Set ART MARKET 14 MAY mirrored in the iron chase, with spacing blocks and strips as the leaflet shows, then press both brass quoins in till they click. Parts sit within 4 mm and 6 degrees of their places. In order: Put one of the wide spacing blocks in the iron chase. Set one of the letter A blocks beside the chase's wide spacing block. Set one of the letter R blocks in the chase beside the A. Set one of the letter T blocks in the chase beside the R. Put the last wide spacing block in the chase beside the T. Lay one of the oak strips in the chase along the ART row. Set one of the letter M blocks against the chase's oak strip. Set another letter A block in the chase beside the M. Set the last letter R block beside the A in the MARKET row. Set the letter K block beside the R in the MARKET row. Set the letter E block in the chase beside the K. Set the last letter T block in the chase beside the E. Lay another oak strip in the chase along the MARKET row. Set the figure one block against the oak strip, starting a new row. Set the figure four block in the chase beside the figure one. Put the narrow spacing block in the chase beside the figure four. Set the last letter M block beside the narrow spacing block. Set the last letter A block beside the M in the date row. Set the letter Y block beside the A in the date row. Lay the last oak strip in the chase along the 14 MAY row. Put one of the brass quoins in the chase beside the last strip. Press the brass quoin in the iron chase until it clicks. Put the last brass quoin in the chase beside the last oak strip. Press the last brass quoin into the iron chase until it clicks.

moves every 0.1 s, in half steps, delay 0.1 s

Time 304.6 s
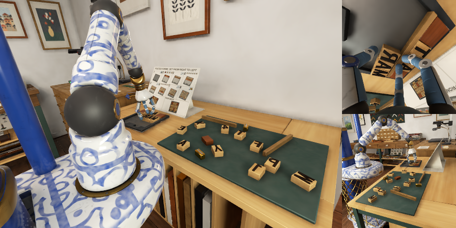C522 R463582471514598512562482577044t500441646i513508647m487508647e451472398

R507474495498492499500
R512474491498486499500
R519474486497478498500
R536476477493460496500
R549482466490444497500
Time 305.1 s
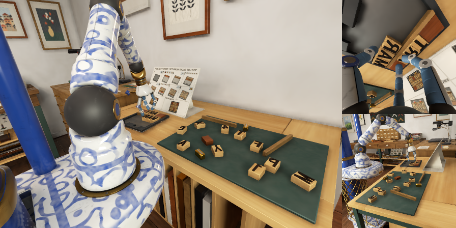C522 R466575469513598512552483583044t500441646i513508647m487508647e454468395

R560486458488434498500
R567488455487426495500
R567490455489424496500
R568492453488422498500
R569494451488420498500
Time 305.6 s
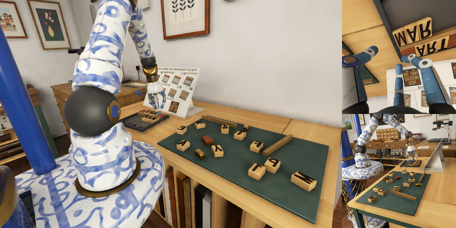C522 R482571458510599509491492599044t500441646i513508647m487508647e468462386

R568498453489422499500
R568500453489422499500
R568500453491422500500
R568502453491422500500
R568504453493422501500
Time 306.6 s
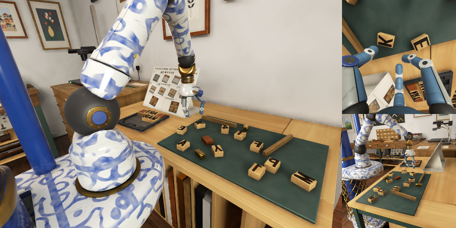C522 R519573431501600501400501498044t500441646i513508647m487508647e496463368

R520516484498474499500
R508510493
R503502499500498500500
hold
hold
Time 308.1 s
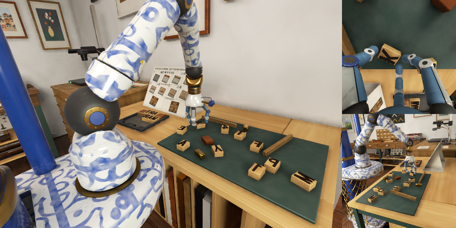C522 R524584428500600500403500476044t500441646i513508647m487508647e503469369

Rt500507500i498499500m502499500
hold
Rt500507500
Rt500506500i498499500m502499500
Rt500506500
Rt500506500i499498500m501498500
Rt500507499i499497500m501497500
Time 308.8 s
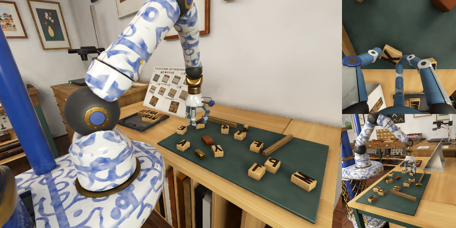C522 R524584428500600500403500476036t500450647i511508647m489508647e503469369

Ri500496500m500496500
hold
Ri499495499m501495499
Rt500506500i498495499m502495499
hold
R500498500
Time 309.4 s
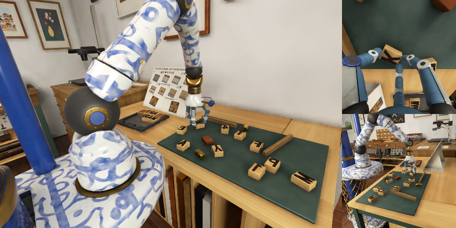C522 R524584428500600500403500476035t500450646i511507648m489507648e503469369

R502484501
R500470500
R497460501500504500500
R493458505500508500500
R485464510500514500500
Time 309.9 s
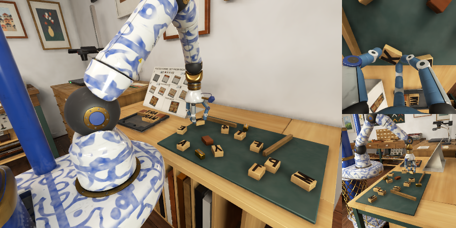C522 R524578428500600500403500477035t500450647i511507648m489507648e501467368

R477472517499524502500
R462480527499540502500
R446486539500556500500
R435488546500568500500
R430490550499576502500
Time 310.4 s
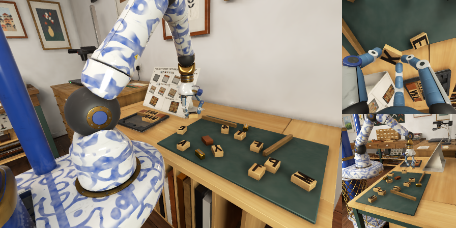C522 R515571434500600500400500509035t500450647i511507648m489507648e494463371

R427494553499578502500
R426496555501578503500
R425498552502580501500
R428498551500580500500
R427500553499578502500
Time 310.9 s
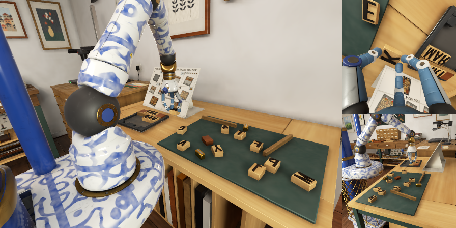C522 R495570449500600500434500575035t500450647i511507648m489507648e482464382

R425504552499580502500
R425506552500580500500
R425506552502580501500
R427510553502578501500
R430512552500576500500
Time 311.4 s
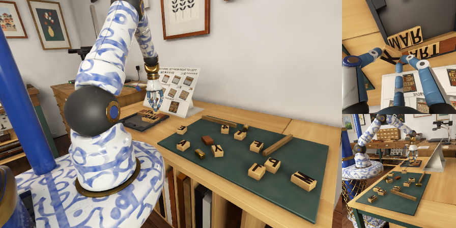C522 R474571464500600499505501600035t500450647i511507648m489507648e469469393

R435514546500570500500
R447516537502558501500
R464518523502540501500
R478518515502524501500
R491510509500512500500
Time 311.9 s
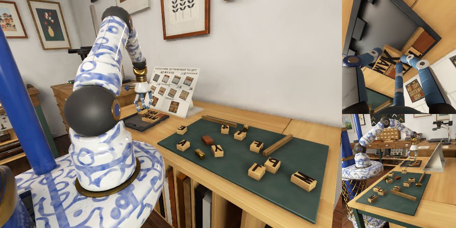C522 R459575476500600499560501580035t500450647i511507648m489507648e457477403

R499502502
R501500498
R501500498503500499500
hold
R500498500500500500500
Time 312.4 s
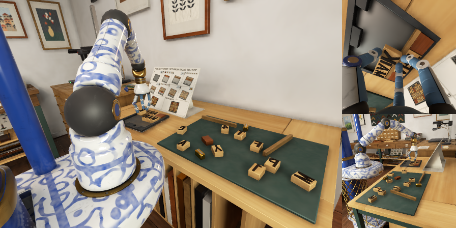C522 R457577477500600500564500577035t500450647i511507648m489507648e456478403

hold
hold
R499508497508500493500
R498520495515498485500
R497520494516498484500
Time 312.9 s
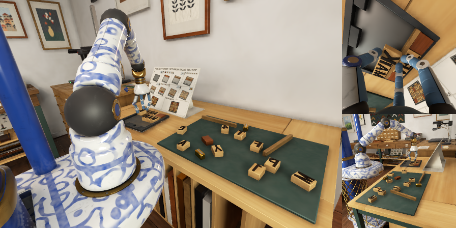C522 R458578477502600503564497577035t500450647i511507648m489507648e455477403

R497518494515500485500
R497514496511500492500
R501510498504500497500
R504506500
R505504503
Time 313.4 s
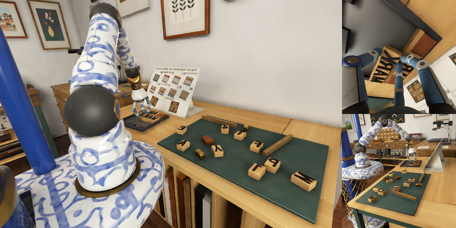C522 R457582476512598513562482576035t500450647i511507648m489507648e450474400

hold
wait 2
Rt500494500i499500500m501500500
Ri499500500m501500500
Rt500494500i500500499m500499500
Rt500494500i501500500m499500500
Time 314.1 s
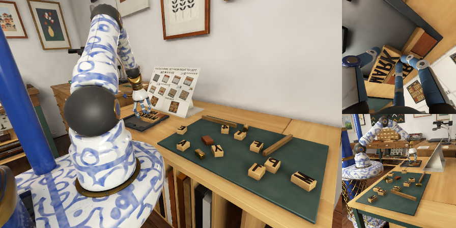C522 R458583476512598513563482576037t500445647i511506648m490506648e450475401

Rt500497500i502501500m498501500
Rt500499500i502501500
hold
Rt500501500i502501500m498501500
hold
Ri502501500m498501500
Rm498501500
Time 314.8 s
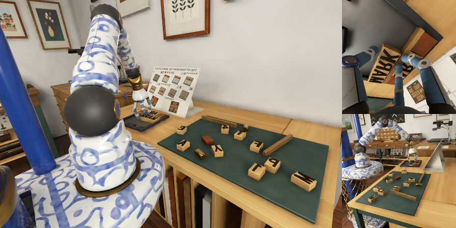C522 R458583476512598513562482576044t500442647i514508648m486508648e450475401

hold
R501498498i500500499
R501490498m500500499
R500480500i499500499
R503476499
R507474495m501500499
R515472485499500502500
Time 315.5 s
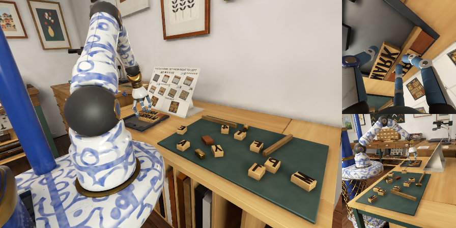C522 R458579476512598513562482576044t500442647i514508647m486508647e450473399

R525472475497498501500
R542474462496496503500
R557478447495496504500
R570484436494496503500
R574488429494496503500
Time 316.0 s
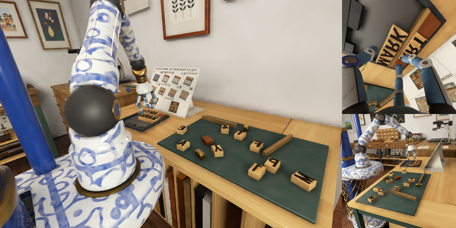C522 R468572467509599511561485578043t500442647i513508647m487508646e456466392

R578490427493496505500
R580494426493496505500
R580498426493496505500
R578500427492494502500
R578504427492494502500
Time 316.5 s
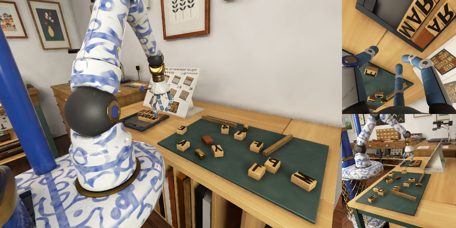C522 R489570446504600506558492581043t500442647i513508647m487508646e467458381

R576508430493496505500
R567512437494498503500
R557516447495498502500
R540518461496498503500
R524518477
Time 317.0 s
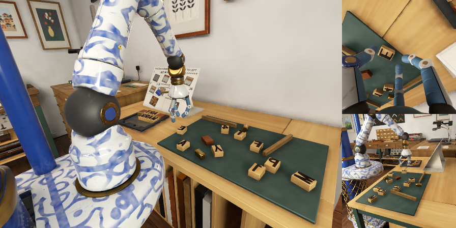C522 R508573428501600501555499584043t500442647i513508647m487508646e476457374

R510512490
hold
R500500500
hold
hold
R498514499500498500500
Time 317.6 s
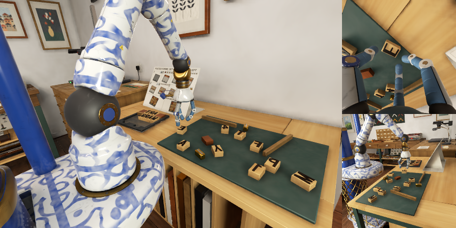C522 R511576425500600500554500584043t500442647i513508647m487508646e479458374

R498528499
R500532500
R500528500
R498520499
R498514499
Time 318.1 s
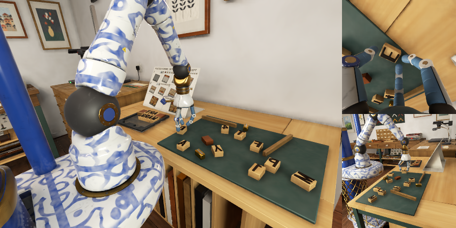C522 R511583425500600500554500584043t500442647i513508647m487508646e481460378

R500506500
hold
hold
Rt500507500i498499500m502499500
hold
Rt500507500
